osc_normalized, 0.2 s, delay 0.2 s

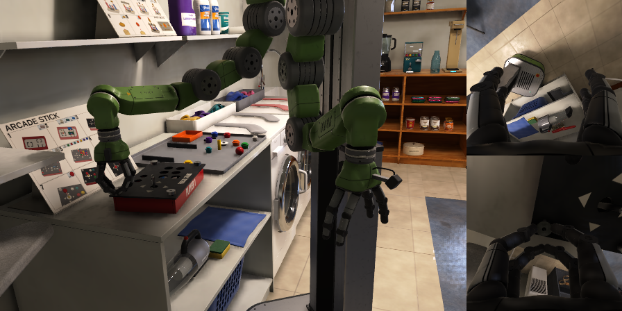R 607 33 73, 0 -1 -100, -99 16 0, 19, tips 18 -17 146, 18 18 146, -18 5 142, -18 -6 142. L 86 440 75, 0 0 -100, 92 39 0, 126, tips 18 74 147, 18 -74 147, -18 -74 147, -18 74 147. Base. Camera 498 1123 477, -20 -93 -29, -97 23 -5

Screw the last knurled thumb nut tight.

[0.031, -0.033, -0.003, 0.001, 0.001, -0.683, 0.93, 0.000, 0.000, 0.000, 0.000, 0.000, 0.000, 0.000, 0.000, 0.000, 0.000, 0.000, 0.000, 0.000, 0.000, 0.000, 0.000, 0.000, 0.000, -1.00, 0.000, 0.000, 0.000, 0.000, 0.000, 0.000, 0.000, 0.000, 0.000, 0.000, 0.000, 0.000, 0.000, 0.000, 0.000]
